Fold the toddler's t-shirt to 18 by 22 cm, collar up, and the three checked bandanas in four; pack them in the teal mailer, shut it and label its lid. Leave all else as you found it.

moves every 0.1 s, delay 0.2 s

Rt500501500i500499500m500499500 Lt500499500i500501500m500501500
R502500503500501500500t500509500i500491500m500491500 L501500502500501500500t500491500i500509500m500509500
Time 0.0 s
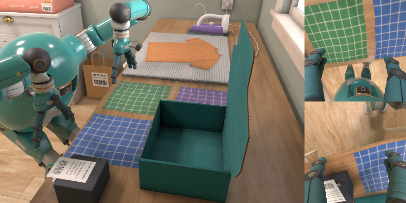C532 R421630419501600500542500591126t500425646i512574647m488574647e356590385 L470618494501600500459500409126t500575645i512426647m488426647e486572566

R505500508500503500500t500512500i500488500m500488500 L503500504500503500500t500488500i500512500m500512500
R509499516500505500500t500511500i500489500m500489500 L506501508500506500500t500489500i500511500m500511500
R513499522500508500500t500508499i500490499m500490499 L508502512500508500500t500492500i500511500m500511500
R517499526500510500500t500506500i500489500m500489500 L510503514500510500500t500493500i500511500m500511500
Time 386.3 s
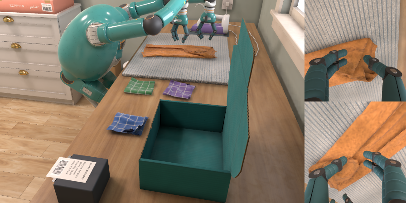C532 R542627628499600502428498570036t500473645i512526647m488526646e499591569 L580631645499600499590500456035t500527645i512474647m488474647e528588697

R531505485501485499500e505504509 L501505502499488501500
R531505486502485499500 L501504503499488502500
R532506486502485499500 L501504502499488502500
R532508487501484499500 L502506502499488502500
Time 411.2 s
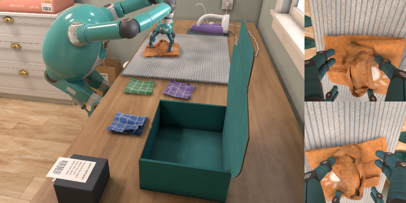C532 R511636622483598504402482511089t500446646i512552647m488552646e471594566 L514639651483598500598517488089t500554646i512447647m488447647e503587723

R509499502503500499500 L503500500497499500500
R510500502 L503501499498500500500
R511501503501500500500
R510502503 L502502499
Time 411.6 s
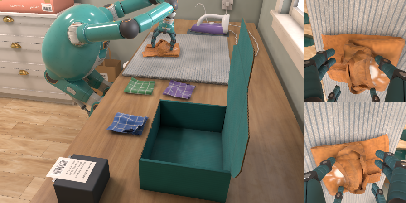C532 R514635622483598508402483510089t500446646i512552647m488552646e472595567 L516639651482598495598517488089t500554646i512447647m488447647e503588725

R508503503 L502503499
R505504501 L501504499
R502505501 L500504499
R501507500 L500505500
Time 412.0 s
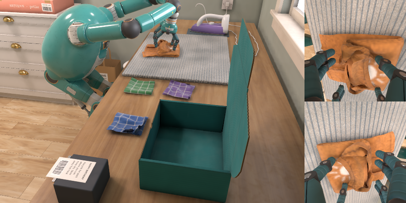C532 R518636624483598509402482510089t500446646i512552647m488552646e473596570 L516640650482598495598517488089t500554646i512447647m488447647e503588725

R501509500 L500505500
R500508500 L500505500
R500506500 L500504500
hold
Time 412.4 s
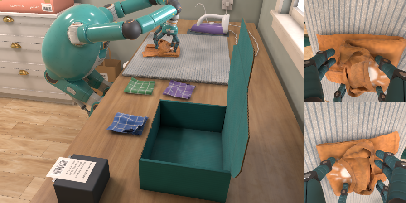C532 R519639624483598509402482510089t500446646i512552647m488552646e473597570 L516642650482598495598517488089t500554646i512447647m488447647e504589725

hold
hold
R498500500 L499500500e499496500
R496500501 L497500500
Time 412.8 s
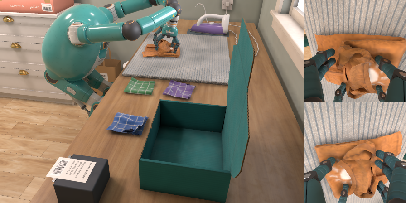C532 R519640624483598509402482510089t500446646i512552647m488552646e473598570 L516643650482598495598517488089t500554646i512447647m488447647e504590725

R494500501 L495499499
R492500501 L494499499
R491499500 L494499499
R490498500 L493499499
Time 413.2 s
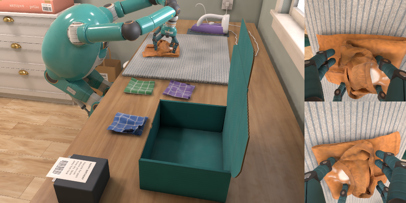C532 R516640624483598509402482510089t500446646i512552647m488552646e473598568 L515643650482598495598517488089t500554646i512447647m488447647e503588725

R490497500 L492498500
R490497501 L492497501
R491497500e496496494 L493497501
R491497500e497495496 L493497501
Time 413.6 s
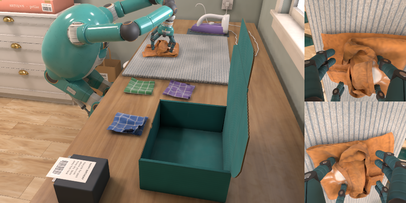C532 R512639624483598509402483510090t500446646i512552647m488552646e471597565 L511642650482598495598517488089t500554646i512447647m488447647e503588726

R491497500e496495495 L492497501
R490496501e496498494 L492496501
R490498500e497500495 L492498502
R491497500 L492497502
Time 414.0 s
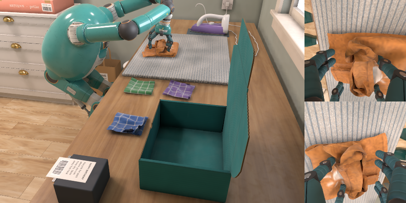C532 R508638624484598509402483510090t500446646i512552647m488552646e470595563 L508640650482598494598517488089t500554646i512447647m488447647e502587727

R491495500 L492495501
R490497500 L492497501
R491497500 L492496501
R491497500 L492496501
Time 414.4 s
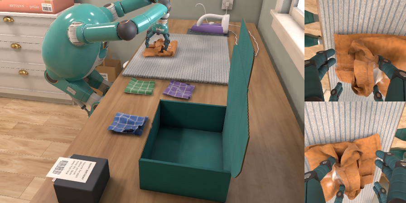C532 R504636624483598509402483510090t500446646i512552647m488552646e468595561 L504639651482598495598517488089t500554646i512447647m488447647e502585728

R490497501 L492497501
R490497501 L492498502
R490497500 L491498502
R491497500 L491497501
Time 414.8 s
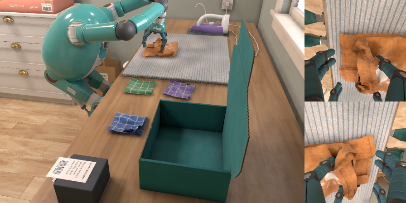C532 R499635625483598509402483510090t500446646i512552647m488552646e467594559 L501637652482598495598517488089t500554646i512447647m488447647e501585729

R491498500 L492498501
R492498500 L493498501
R493499500 L494499501
R495499500 L496499501
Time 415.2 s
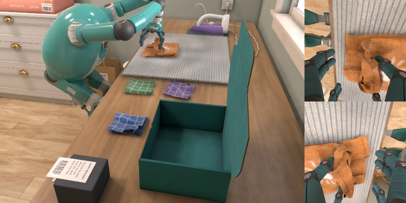C532 R496634624483598509402483510090t500446646i512552647m488552646e466594558 L497637652482598495598517488089t500554646i512447647m488447647e501584730

hold
hold
L500500500
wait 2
R499498501 L499498500
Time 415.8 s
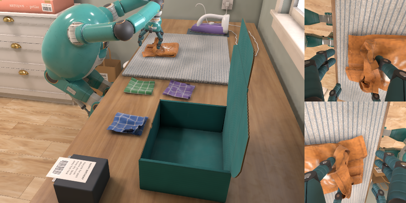C532 R494634624483598509402482510090t500446646i512552647m488552646e465594557 L496636652482598494598517488089t500554646i512447647m488447647e501583730

R498496501 L498497499
R496494501 L496495499
R495494501 L494494499
R493495502e497493499 L493495499
R492496502 L493497499
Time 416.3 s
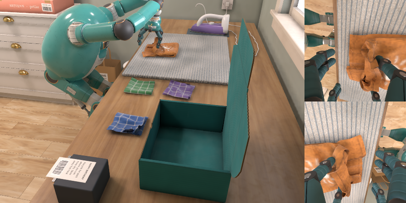C532 R493632625483598509402482510090t500446646i512552647m488552646e465593557 L495635652482598495598517488089t500554646i512447647m488447647e500582730

R491497502 L491498500
R489498501 L490498500
R489499501 L490499500
R489500501 L490500500e498495501
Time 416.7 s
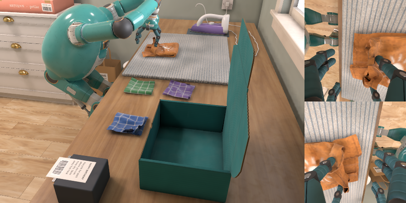C532 R489631626483598509402483510090t500446646i512552647m488552646e464591556 L491633652482598494598517488089t500554646i512447647m488447647e500582730

R489500502 L490500500
R489501502 L490501501
R490502501 L490502501
R490503501 L491503500
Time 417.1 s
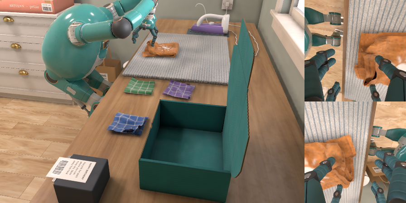C532 R484631626483598509402483510090t500446646i512552647m488552646e463590555 L487633652482598494598517488089t500554646i512447647m488447647e500580730

R490504501 L491504500
R490505501 L491505501501500500500
R490505501 L491505501
R490504501 L491505500
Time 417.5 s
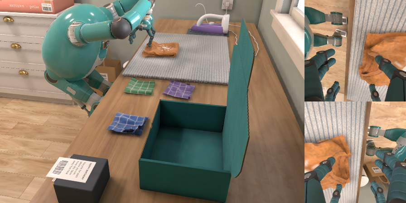C532 R480632627483598508402483510090t500446646i512552647m488552646e462591554 L483635652482598495598517488089t500554646i512447647m488447647e500580730

R491504501 L491505500
R491505501 L492505501
R492506501 L493505501
R493505501 L494505501
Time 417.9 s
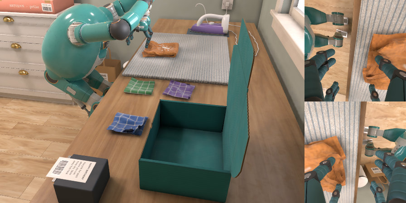C532 R476634627483598509402483510090t500446646i512552647m488552646e461592553 L479637653482598495598517488089t500554646i512447647m488447647e500580730

R494504501 L495505500
R496503500 L496503500
R498501500
L499500500
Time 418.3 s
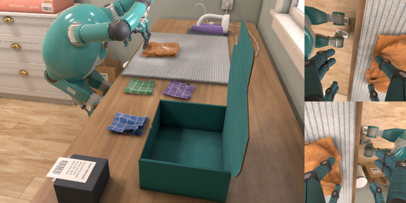C532 R473636628483598509402483510090t500446646i512552647m488552646e461592552 L476639653482598495598517488089t500554646i512447647m488447647e500581730

R500500500
hold
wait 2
R500492499500502499500t500511500i500491500m500491500e496491499 L500492501499501499500t500491500i500508500m500508500
R499483499500504497500t500515500i500488500m500488500 L500483501498503497500t500488500i500512500m500512500
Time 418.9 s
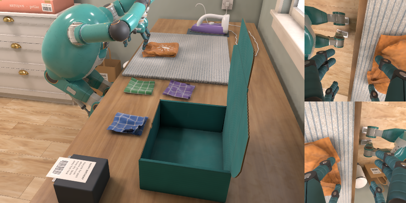C532 R473636628483598509402482510090t500446646i512552647m488552646e461593552 L476639653482598495598517488089t500554646i512447647m488447647e500581730

R499477499500506496500t500512500i500488500m500488500 L500477501498505495500t500489500i500512500m500512500
R500478498500507496500i500488500m500488500 L501477501498507494500i500512500m500512500
R502484497501511497500t500502500i500495500m500495500 L503484502497511495500t500496500i500505500m500505500
R504492497501515499500t500503500i500495500m500495500 L505492502497514496500t500496500i500505500m500505500
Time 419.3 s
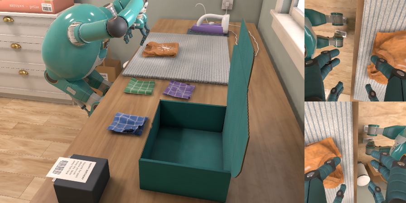C532 R473628627489599510402488518063t500459646i512540647m488540646e458587551 L476630653488599493597511480065t500542646i512460647m488460647e498577731

R508496497500516500500t500504500i500497500m500497500 L509496502498515496500t500496500i500503500m500504500
R512497496500516500500t500505500 L512496502498515496500t500495500i500503500m500503500e499500504
R515497495501516500500t500506499i500495499m500495499 L515497502498516497500i500503500m500503500
R517498495501516500500t500502500i500499500m500499500 L517498502498516497500t500490498i500508499m500507499
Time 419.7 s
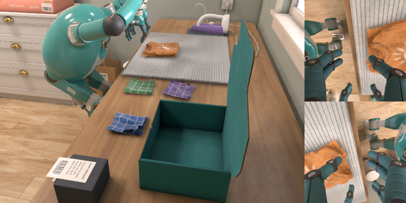C532 R476625626493599513409488540055t500463646i512535647m488535646e456585549 L480627654492599492591504459056t500538646i512465647m488465647e498577733

R519498495501515500500e497496499 L518498502498515497500t500499500i500501500m500501500
R519499495500515500500 L519499503498515496500m500499500
R519499495500516500500 L519499502498515496500
R519500495501516500500 L519499501498515497500i500498500
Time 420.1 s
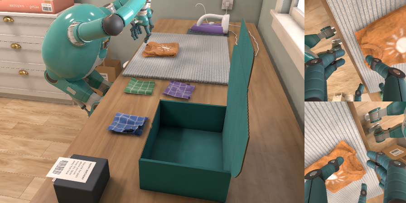C532 R484624623496599515421488560051t500465646i512534646m488533646e455584549 L488627655495599490579498439048t500534645i512468646m488468646e498579735

R518500495501516500500 L518499501498515497500
R517500495501516500500 L517500501498515496500
R515500497501515501500 L515500500498515496500
R514501497501515502500 L514501499499516497500
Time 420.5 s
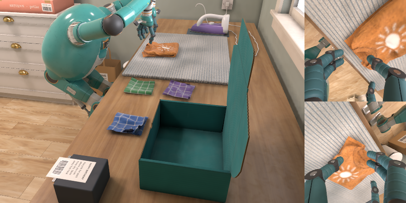C532 R492624621500598517438486577051t500465646i512534647m488534646e455585549 L496626655497599488563493423051t500535646i512466647m488467647e499582736

R514502497501516503500 L514502499499516498500
R515503498502516503500 L515502499499516498500
R514503499502515502500e501498502 L514503499500516497500
R514503498501515502500 L514504499500516497500
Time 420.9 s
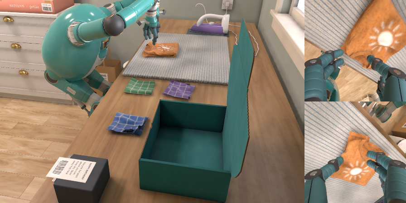C532 R498625620500598520458482589051t500465646i512534647m488534646e456586549 L502627655498599487542489410051t500535646i512466647m488467647e500585736

R513504498501516503500 L514504499499515498500
R513506499502516503500 L514505499499515498500e501502498
R514506499502515503500 L513506499499515497500e501503499
R514506499502515503500 L513505498499516497500e502505498
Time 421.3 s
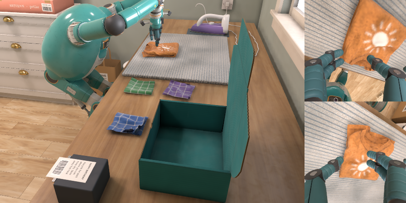C532 R504627620501598522481479596051t500465646i512534647m488534646e457586550 L508629655498599487520488403051t500535646i512466647m488467647e501588735

R513506500501515502500 L513506498500515498500
R511506500501513502500 L512506498500513498500
R508505500501510502500 L508505499499510498500
R506503500501507501500 L506503499499507499500
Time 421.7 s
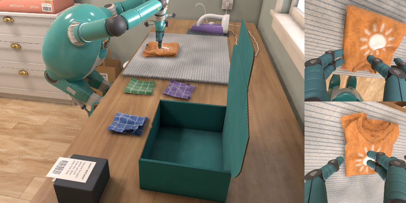C532 R510629619502597524503476597051t500465646i512534647m488534646e459587552 L514631654498599487497487401051t500535646i512466647m488467647e502590734

R503501500501504500500 L503502499500504499500
hold
L500500500500500500500
R500500500
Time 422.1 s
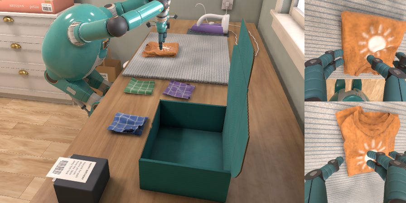C532 R511630619503597525510475596051t500465646i512534647m488534646e459587552 L515632653499599487490487401051t500535646i512466647m488467647e503591733

L500500501
R500502500499500500500 L500502502
R499504500 L501504503
R499507501498500500500 L501507505499500500500
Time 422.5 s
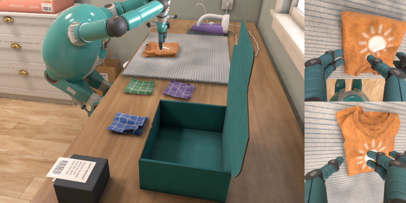C532 R511630619503597524510475596051t500465646i512534647m488534646e459587552 L515633654499599487490486401051t500535646i512466647m488467647e503591734

R499509501498500501500 L501509506
R500511502497500501500 L502510506
R500512501497500500500e502499503 L502512505499500500500
R499512501497500500500 L501513504
